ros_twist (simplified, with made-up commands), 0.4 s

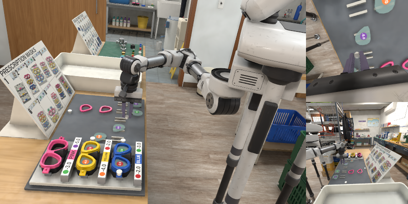R 608 40 63, 0 0 -100, 93 36 0, 17. Base. Camera 252 901 619, 25 -85 -46, -94 -33 11

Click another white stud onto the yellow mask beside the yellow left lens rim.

twist: {linear: {x: -0.011, y: 0.253, z: 0.061}, angular: {x: 0.00, y: 0.00, z: 0.00}}
gripper: {position: 0.009}
cmd_vel: {linear: {x: 0.000, y: 0.000}, angular: {z: 0.000}}
